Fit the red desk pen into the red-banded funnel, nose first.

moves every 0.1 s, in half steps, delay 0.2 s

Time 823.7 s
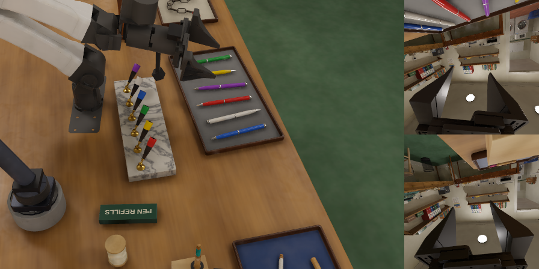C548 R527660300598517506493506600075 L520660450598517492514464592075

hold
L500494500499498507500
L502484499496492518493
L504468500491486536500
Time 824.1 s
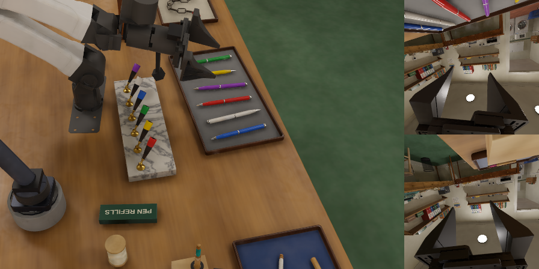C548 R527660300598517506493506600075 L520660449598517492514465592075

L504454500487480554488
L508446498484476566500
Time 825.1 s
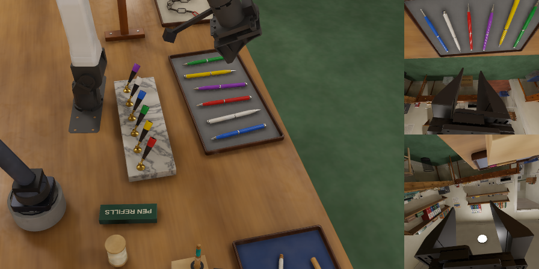C548 R527660300598517506493506600075 L527657448540592507496494600034

L494566492487476563500
L494554492489482548500
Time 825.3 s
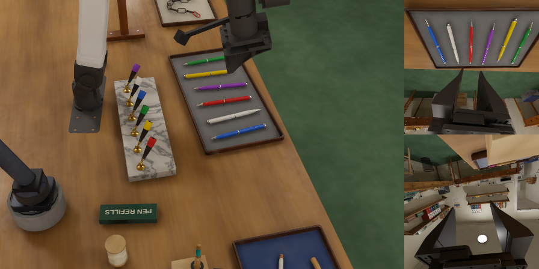C548 R527660300598517506493506600075 L527665447516599504488498599034

L496542493492486533500
L498526496495492521500
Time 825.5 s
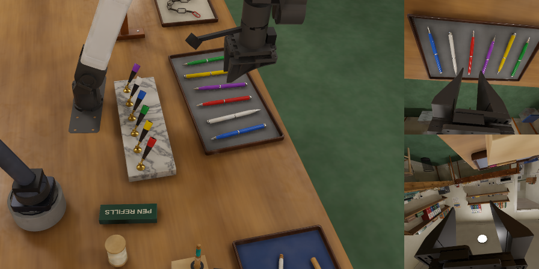C548 R527660300598517506493506600075 L526671447497600500480499598034

L499514498496496511500
L499506498498498505500
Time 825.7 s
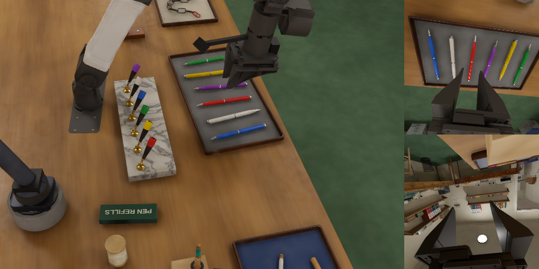C548 R527660300598517506493506600075 L526674446487599498477499597034

hold
hold
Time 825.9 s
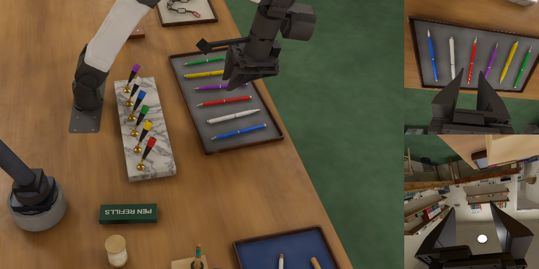C548 R527660300598517506493506600075 L526675446484599497476499597034

hold
L501514502496498506494
L502530504494496510500
